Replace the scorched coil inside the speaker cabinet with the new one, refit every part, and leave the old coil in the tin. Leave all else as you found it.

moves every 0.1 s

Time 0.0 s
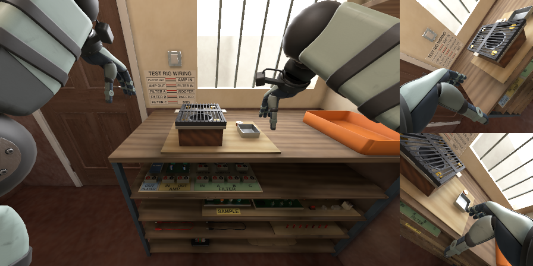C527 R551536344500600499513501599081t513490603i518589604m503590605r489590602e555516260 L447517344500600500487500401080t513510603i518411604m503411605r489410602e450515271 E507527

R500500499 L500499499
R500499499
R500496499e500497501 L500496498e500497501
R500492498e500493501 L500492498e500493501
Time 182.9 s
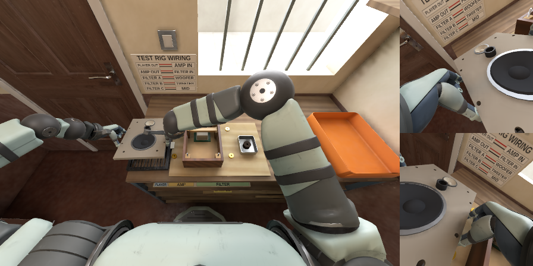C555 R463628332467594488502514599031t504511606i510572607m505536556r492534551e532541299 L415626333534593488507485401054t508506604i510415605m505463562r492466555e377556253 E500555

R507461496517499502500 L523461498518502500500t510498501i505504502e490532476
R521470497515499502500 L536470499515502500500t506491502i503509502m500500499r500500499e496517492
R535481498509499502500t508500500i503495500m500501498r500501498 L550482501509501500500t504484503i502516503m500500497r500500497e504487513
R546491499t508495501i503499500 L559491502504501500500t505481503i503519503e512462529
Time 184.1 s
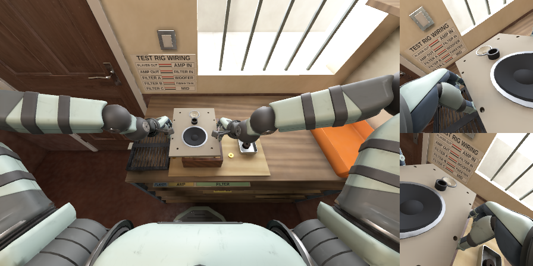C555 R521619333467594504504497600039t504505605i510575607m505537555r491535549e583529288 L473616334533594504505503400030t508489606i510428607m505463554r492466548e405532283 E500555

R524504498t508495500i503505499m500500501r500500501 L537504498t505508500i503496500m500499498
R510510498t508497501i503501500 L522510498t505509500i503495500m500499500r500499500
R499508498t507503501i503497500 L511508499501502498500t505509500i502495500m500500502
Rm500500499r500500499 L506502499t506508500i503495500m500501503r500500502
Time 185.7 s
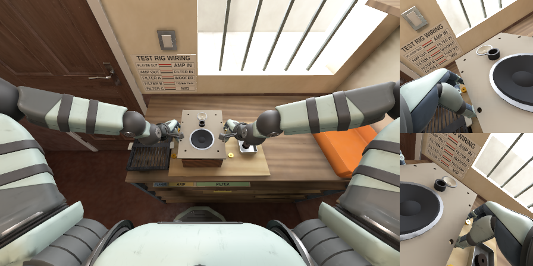C555 R528623334472596506505495600032t507509606i510570608m506537554r492535548e588532288 L480623336537593506504505400040t504496605i510423606m505463556r492465550e412536291 E500555

Ri503494500 L508496499500502499500t509507500i503496499m500500503r500500502
R491497498500498502500t506502501i503498500 L508497499499502499500r500500502
R492499499499498502500t505499500i502500499 L509498499499501498500t509506500m500500502r500501502
R493500499498497502500t505498500i502502499 L510499499498500498500t509506500i503496500m500500502
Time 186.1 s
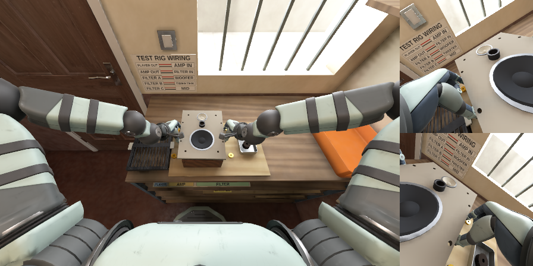C555 R528624335472596505505497600030t507511606i510568608m506538553r491536547e588533288 L480624336538593504504503400042t503498605i509422606m505463559r492466552e412537292 E500555

R493500499498497502500t505500500i502500500 L510500499498500499500r500500501
R493500499t505499501i502501500 L510500499499501499500r500500501
R492501498t505495500i502504499 L509501499
R491501498t505492500i502507499 L508501499r500500501
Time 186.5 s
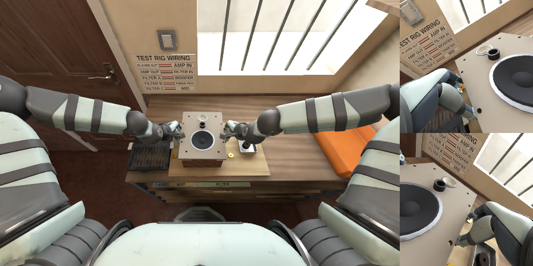C555 R528626335471596503505498600031t507510606i510570608m506538553r491536547e589534289 L481626336537593503505501400044t503498604i509420606m505463560r492466553e413537293 E500555

R491502498500498501500t505495500i502505499 L507502498m500500501
R491503498t506496500 L507503498
R491504497t506496500i503503499 L507504498e502508506
R492506498 L508506499
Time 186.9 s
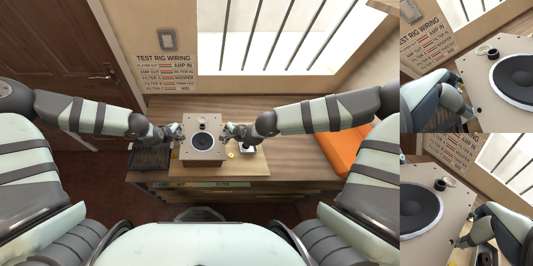C555 R528629335472596502504499600035t506507605i510571607m506538553r491536547e588536290 L481629336538593503505501400045t503499604i509419606m505463561r492466554e413540294 E500555

R492508498t506494500i502506499m500499501r500499501 L508507499
R492508498t506493500i502507499m500499502 L508508498
R492506498t506493500i502507499m500499503r500499502 L508507499
R492502498t507493500i503507499m500500503r500499503
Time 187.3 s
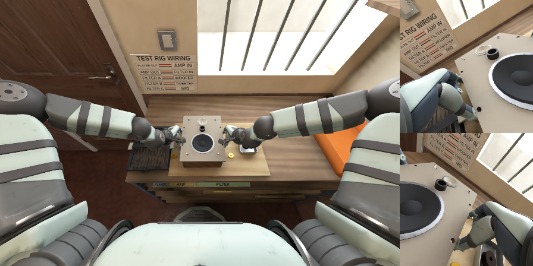C555 R528633335472596502504499600041t506503605i510575607m506537555r491535549e588539292 L481634336538593503505501400046t504500604i509419605m505463561r492466554e413543296 E500555

R492499498t507497500i503504499 L507498498
Rt507502501i503499500r500500501
Rt507505501i503496500m500500498r500501498
Rt507508501i503494500 Lt509500501i504503501
R495498498t507514501i503489500m500500498 L504498499t509494501i504509501m500500499
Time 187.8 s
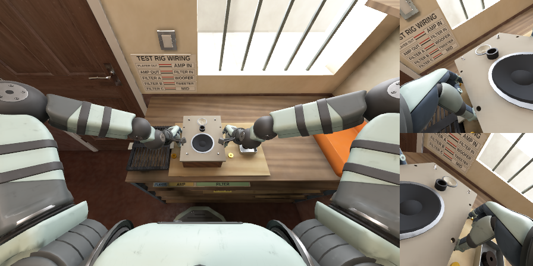C555 R528633335472596503504498600039t506504605i510573607m506537555r491535549e588539293 L481634336538593503505501400047t504500604i509418605m505463561r492466554e413544296 E500555

R499499498i503489499m500501498r500501498 L500498499t509488502i504515502m500500497r500500498
R502500497t506510500 L497499499t508484501i504517501
R505500497 L494499499t506486500i503515500m500500497r500500498
R507498498t504514496i502487495 L493498498t505490499i502510499m500500497r500500498
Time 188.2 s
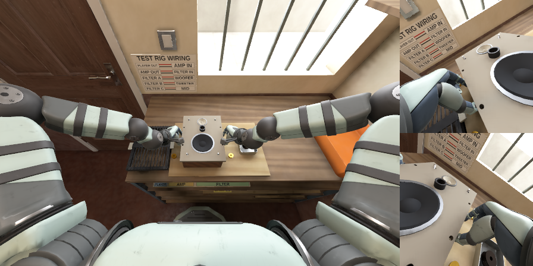C555 R529634335471596502503499600021t511516605i512562606m506538553r491536547e591540292 L480634336539592503504501400024t510486605i513435606m505463558r492466552e411544295 E500555

R508495499t502508497i501492497e511502493 L492495499t503483496i502517496r500500498
R505483499t501497500i500503500m500499507r500498506e508494490 L495485500t501503499i500497499m500500505r500500504
R502472499500499500500t500489502i499511502 L498475501t500509500i499491500m500500505
R500479497t500489501i499511501m500500506r500499506 L499479500500501501500m500500505r500500504
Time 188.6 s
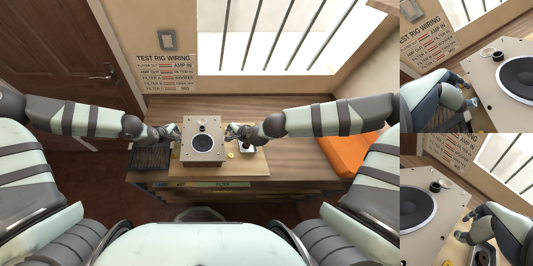C555 R532627335470595502502498600018t513518604i513561605m506537558r492535552e594537287 L477628336539592503504501400019t513483604i513438605m505464560r492466554e408540291 E500555

R500492497500499499500m500500504r500499504 L499492499
L500499500500500500500
Lm500500501
hold
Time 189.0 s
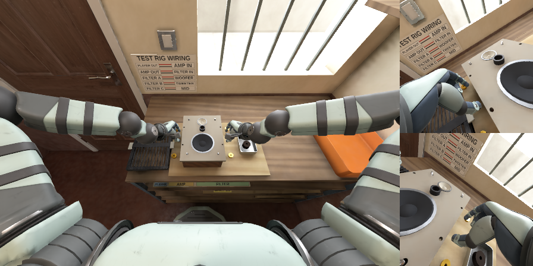C555 R532625335471596502501499600027t513512604i512567605m506537562r492534555e594535286 L477626337538592502503501400027t513488604i513434605m505464562r492466555e408539291 E500555

hold
R503486491501493495500 L498485508501503503500
R508476483502484490500 L495473520501507508500
R512483474503474484500 L493477534502514514500
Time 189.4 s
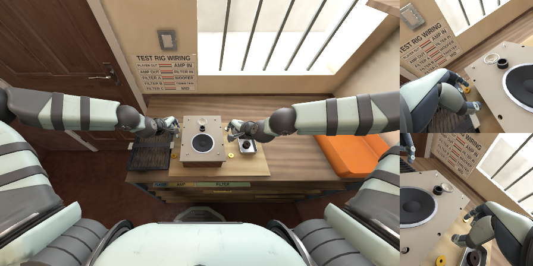C555 R534621331478598500490497599027t513512604i512567605m506537562r492534555e597532281 L476621341533594501498502400027t513488604i513434605m505464562r492466555e409535289 E500555

R515501471503469480500 L492491543502519519500
R512520479502477484500 L492503547502521522500
R506534490501489492500 L492510544502519521500
R502541496500496497500e502528521 L494521530502512513500
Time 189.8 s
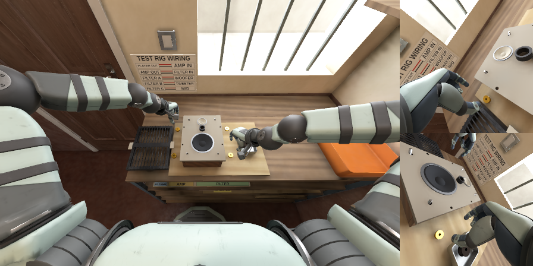C555 R539627323499600500459500591027t513512604i512567605m506537562r492534555e599534281 L472621360504600499470500405027t513488604i513434605m505464562r492466555e420534295 E500555

R501540498 L496532513
R500535497 L497538502
R499528497 L498537498501500500500
R499516498 L499533498e502525512
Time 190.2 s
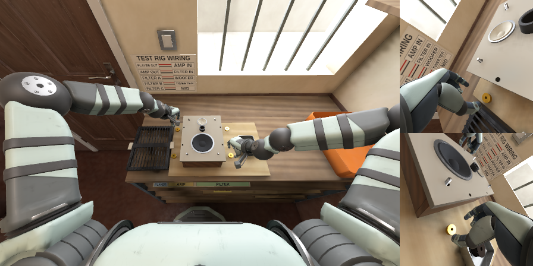C555 R539642322500600500458500591027t513512604i512567605m506537562r492534555e600545287 L471635364500600500466500406027t513488604i513434605m505464562r492466555e423543301 E500555

L500527499
L500515499
L500504498500500500500
hold
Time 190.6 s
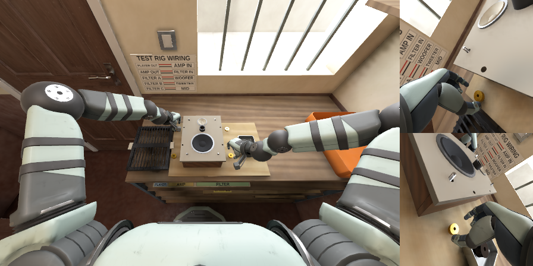C555 R539644322500600500458500591027t513512604i512567605m506537562r492534555e600547288 L471643364500600500466500406027t513488604i513434605m505464562r492466555e424549303 E500555

hold
hold
hold
R499499500 L499499500
R498499500 L498499500
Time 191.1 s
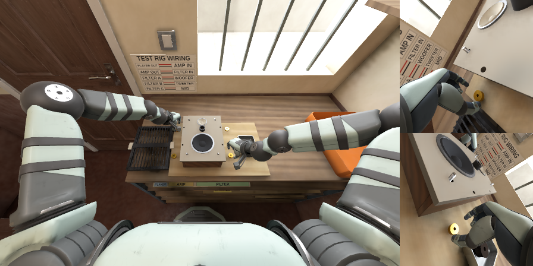C555 R539644322500600500458500591027t513512604i512567605m506537562r492534555e600547288 L471643364500600500466500406027t513488604i513434605m505464562r492466555e424548303 E500555

hold
hold
hold
R501507498t500502500i500498500 L499507499t500498500i500502500
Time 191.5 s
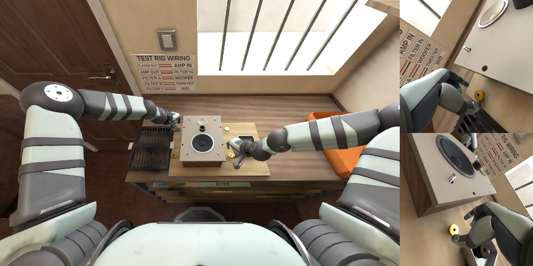C555 R538644323500600500458500591027t513512604i512567605m506537562r492534555e599547288 L471643364500600500466500406027t513488604i513434605m505464562r492466555e423548303 E500555

R501515497t500506500i500495500 L499515499t500494500i500505500
R502517498t500509500i500492500 L499518499t500491500i500508500
R501514499t500511500i500490500 L500514500t500489500i500510500
R500509499t500510500i501490500 L500509499t500490500i500510500
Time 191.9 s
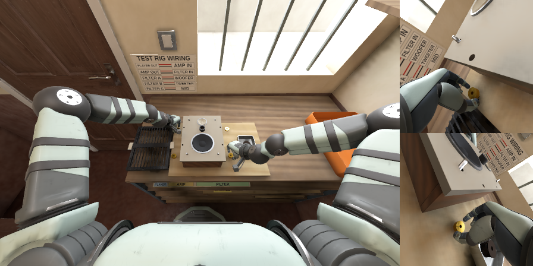C555 R539650322500600500458500591015t513521604i512559605m506537562r492534555e600552290 L470650364500600500466500406015t513480604i513441605m505464562r492466555e424553305 E500555

R500505498t500503499i501496499 L499504498t500497499i500504499m500500499
Rt500506498i501493498m500500498r500500498 L499501498t500494498i501507498m500500498r500500498
Rt501512496i502488496m500500497 Lt501489497i502512496m500500497
Rr500500497 Lm500500497r500500497
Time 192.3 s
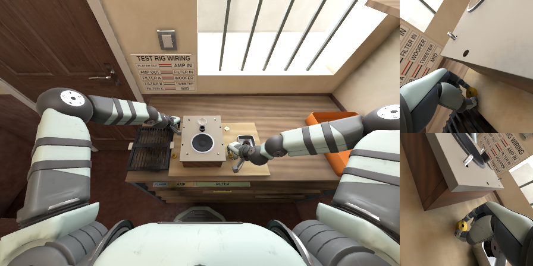C555 R539652322500600500458500591010t513523604i513556605m506537561r492534554e600553291 L470651364500600500466500406010t513477604i513445605m505463561r492466554e425554305 E500555

Rt501512497i501488497m500500497 Lt501487497i502512497m500500497
R499498500i501488497r500500498 L500498499m500500497r500500498
R499494499m500500497r500500498 L500494499r500500498
R499481499r500500498 L500482499i502513496m500500497r500500498
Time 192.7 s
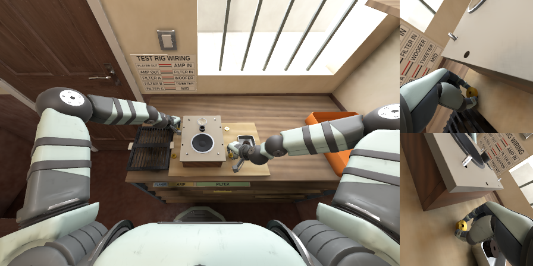C555 R539651322500600500458500591010t513523604i513555605m506537557r492534551e600552290 L470650364500600500466500406010t512477604i513445605m506463557r492466551e424553305 E500555

R499467499 L500469499
R499453499m500500498r500501498e502467482 L500455499i501513496m500500498r500500498
R499446498 L500447499
R497444497500497500500 L502445499500496500500t502487496m500499498r500499498e499471486
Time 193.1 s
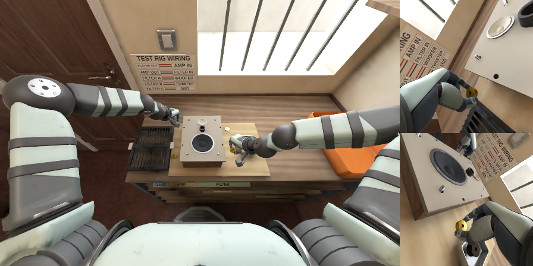C555 R539633322500600500458500591010t513524604i513555605m506537555r492534549e601539283 L470633364500600500466500406010t512477604i513445605m506463555r492466549e423542300 E500555

R494451496500491500500m500500498r500501498 L506452499500490500500
R491467496500476500500 L511466499500477500500
R489483495500461500500 L517481499500463500500
R488494495500455500500 L522491499500456500500r500499499
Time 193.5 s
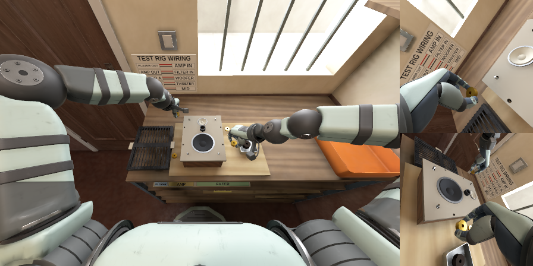C554 R536619321500600500430500572010t513524604i513555605m506537553r491535547e606534274 L475618364500600500498500400010t513477604i513445605m506462553r492465548e433533299 E500555

R486498494501453500500 L524495499500454501500
R483499492501453500500 L522498498500455501500
R481499491501453500500e482501522 L519499497501456500500e570520502
R481500491500453500500e474499527 L515499496501464500500e561520497
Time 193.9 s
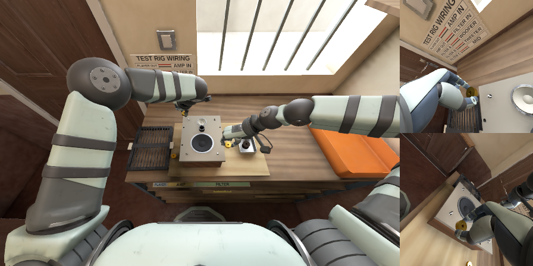C555 R528618318500600500401500512010t513524604i513555605m506537553r491535547e601535279 L483617363500600499559500419010t513477604i513445605m506462553r492464547e460537301 E500555

R482500491500453500500e466496529 L512498497501474500500e549518494
R482500491500453500500e460493528 L506498498501486500500e528512496
R482500491500455500500 Le511506499
R484500493500463500500
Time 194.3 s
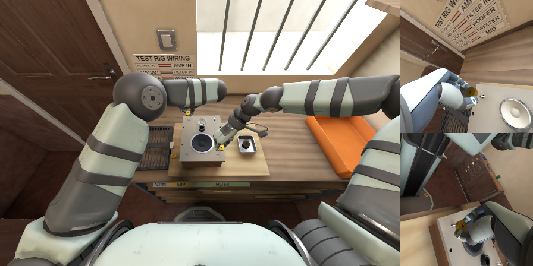C555 R521618315500600500416500446010t513524604i513555605m506537553r492535547e585532290 L487617363500600500577500437010t513477604i513445605m506462553r492464547e472541299 E500555

R489500494501473500500
R495499496501485500500
hold
hold
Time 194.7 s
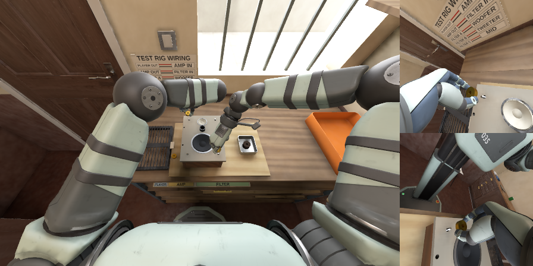C555 R519618313500600500433500426010t513524604i513555605m506537553r492535547e577531293 L487617363500600500577500436010t513477604i513445605m506462553r492464547e473541299 E500555

hold
hold
hold
R498500498 L497500498
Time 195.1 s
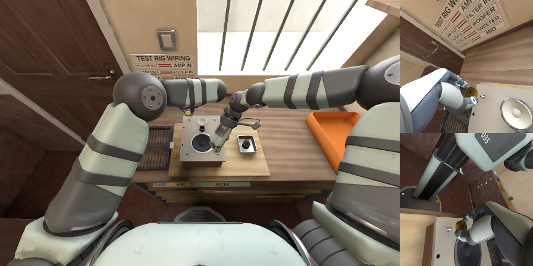C555 R519618313500600500432500426010t513524604i513555605m506537553r491535547e577531293 L487617363500600500577500436010t513477604i513445605m506462553r492464547e473541299 E500555

L497500498
hold
hold
hold
R500501498 L499501498
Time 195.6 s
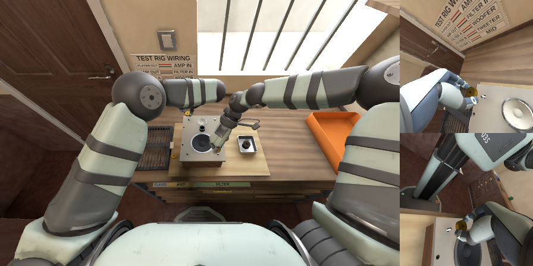C555 R519619313500600500432500426010t513524604i513555605m506537553r492535547e577531293 L487617363500600500577500436010t513477604i513445605m506462553r492464547e473541299 E500555

R500503498 L499504498
R501504498 L499506498
R501504498 L499505498
R501504498 L500505498
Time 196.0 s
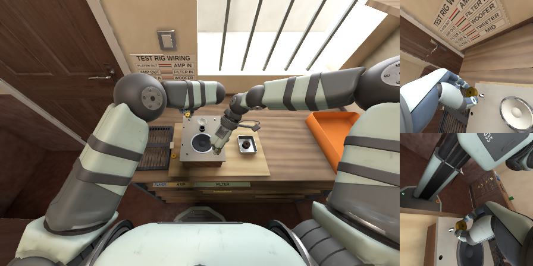C555 R519620313500600500432500426010t513524604i513555605m506537553r492535547e577531293 L487620362500600500577500436010t513477604i513445605m506462553r492464547e473542299 E500555

R501504498 L500505498
R500505499 L499505498
R500505499 L499505498
R499505499 L498505499t500488497
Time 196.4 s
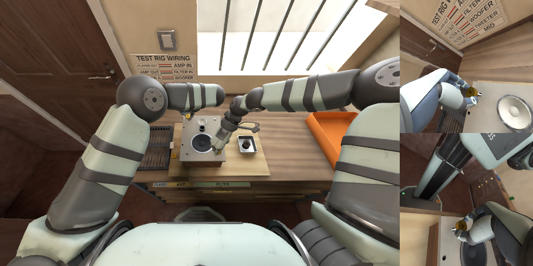C555 R520623313500600500432500426010t513524604i513555605m506537553r492535547e577532294 L487622362500600500577500436010t513477604i513445605m506462553r492464547e473543300 E500555

R499505499 L499505499
R499504499t502512497m500501499r500501500 L499504499
R499503499 L499503498
R499503498 L499502498
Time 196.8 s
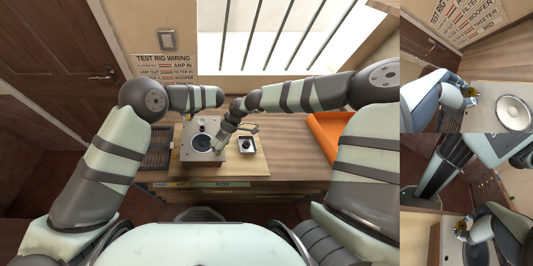C555 R520625313500600500432500426010t514524604i513555605m506538552r491536547e576533295 L487624362500600500577500436010t512477604i513445605m506462553r492464547e473544300 E500555

R499503498 L499502498
R499502499 L498503499
R499502499 L498503499
R499502499 L499502499
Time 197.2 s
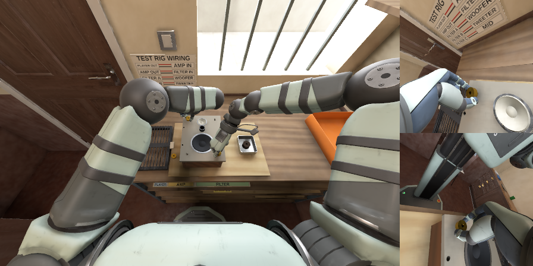C555 R520626313500600500432500426011t514523604i513555605m506538552r491536547e576534295 L487626362500600500577500436011t512477604i513446605m506462553r492464547e473545301 E500555

R499502499500506500500 L498502499500506500500
R499501499500525500500 L498501499500525500500
R500500498500542500500 L498500499500542500500
R500500499499550500500e544513482 L498500499500550500500
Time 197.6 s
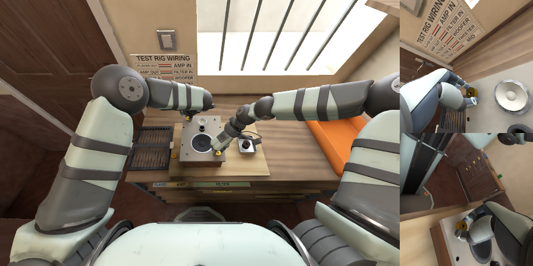C555 R520627313500600501408500460011t512524604i513555605m506538552r491536547e585536292 L487626362500600500545500411011t513478604i513446605m506462553r492464547e464539301 E500555

R500500499499551500500 L498501499500551500500t501486496i502511497
R500500499499552500500 L498501499499552499500
R500500499500551500500 L498501499499552499500
R500500500500551500500 L498501499500552499500
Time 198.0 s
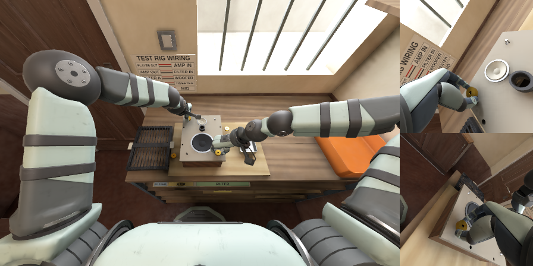C555 R520626313500600500406499534010t513524604i513556605m506538552r491536547e597538285 L487626363500600500472500404010t514477604i513445605m506462553r492464547e444533300 E500555

R500500499499550500500 L498501499500550499500
R500500499499545500500e472482509 L498501499500546500500
R499500499500540500500 L498501499500542500500
R499499499500537500500 L498501499500538500500
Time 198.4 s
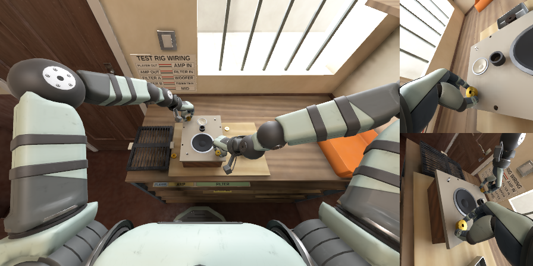C555 R520627313500600500445500583010t513524604i513556605m506538552r491536547e586530288 L487626363500600500420500440010t514476604i513445605m506462553r492464547e434536301 E500555

R499499499500536500500 L498501499500537499500
R499500498500536500500 L499500499500536499500t499488497i502513496
R498500498499538500500 L499500499500538500500
R498500498499540500500 L499500498500541500500
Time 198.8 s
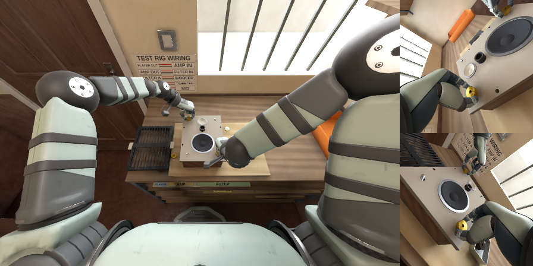C555 R521627313500600500495500600010t513524604i512556605m506538552r491536547e554519288 L488626363500600500400500490010t514476604i513444605m506462553r492464547e435544304 E500555

R499500498499543501500e439498490 L500500498500543500500
R499500499499546501500 L500500498500546500500
R499500498499543500500 L500500498500543501500
R499500498500528500500 L499500498500527501500
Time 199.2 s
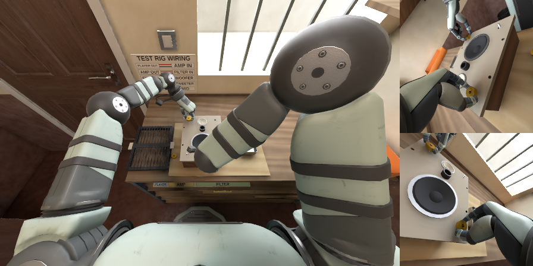C555 R521627313500600500553500585010t513524604i512556605m506538552r491536547e532519284 L488626362500600501413500549010t513476604i513444605m506462553r492464547e444560310 E500555

L499500497
hold
hold
R499500499499498500500t501508498i501491498 L499500498500498500500t500492498i501511497
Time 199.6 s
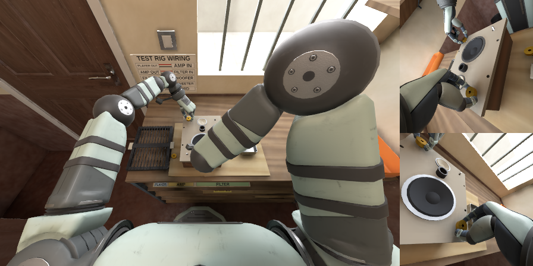C555 R520627313500600500556500583010t513524604i512556605m506538552r491536547e530520283 L488626362500600500415500552010t512476604i513444605m506462553r492464547e445563310 E500555

R499499499500494500500t500502499i500497499 L499499497500494500500t500498499i500503499
R500499499500479501500t500499500i500501500 L499499497500479500500t501500500i500499500
R500499499500463500500 L499500498500463500500t501501500e476464490
R500499498501457500500t500499500i500501500 L500499499500456500500i500499500
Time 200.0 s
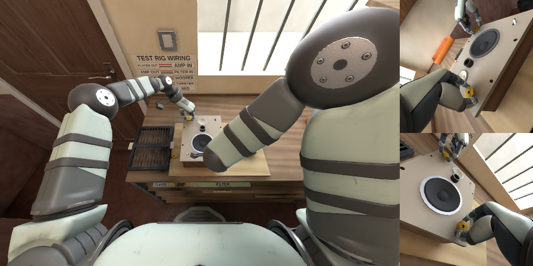C555 R520626314500600500522500598013t513523604i512558605m506538552r491536547e537518284 L488626362500600500401500517012t512477604i513441606m506462553r492464547e440553308 E500555

R501499498501457500500t500499500e562504516 L500499499501456501500t500501500
R502500499501459500500i500501500 L500499500501459500500t500502500i501500500
R502500500501462500500t500499500 L501499500501462500500
R502500500501464500500t500499500m500500501 L501499500500465500500
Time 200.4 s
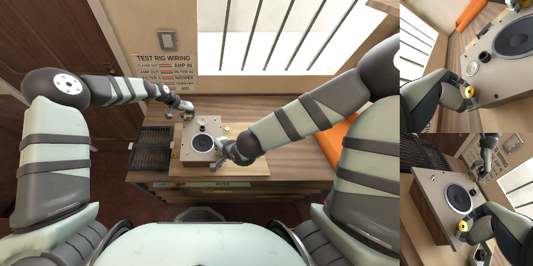C555 R520627313500600500465500594015t513521604i512559605m506538552r491536547e565522289 L487626362500600500409500459014t512478604i513440606m506462553r492464547e432541303 E500555

R501499499500464499500t500499500 L500499499500465500500
R501499499500463499500 L500499499501463500500m500500501r500500501
R501500499501461500500r500500501 L500499499501462501500
R500500499501456500500m500499504r500499504 L500499499500457501500
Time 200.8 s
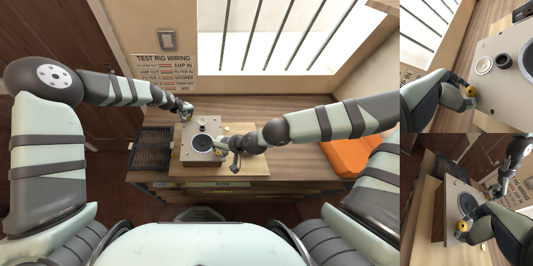C555 R520627313500600500421500561015t513521604i512559605m506538553r491536548e592533286 L487626362500600500444500417014t512479604i513440606m506462554r492464548e434535300 E500555

R500500499501451500500t499499500m500500505r500498505e521520497 L500499499500452500500
R500500499501449500500m499500505r500498505 L500499500501450500500i499500500m500500501r500501501
R499500499501449500500t500499500m499500505r500499504 L499499500501450500500t500501500m500501503r500501502
R499500498501449499500m500499503 L499499499501449500500m500501504r500501504
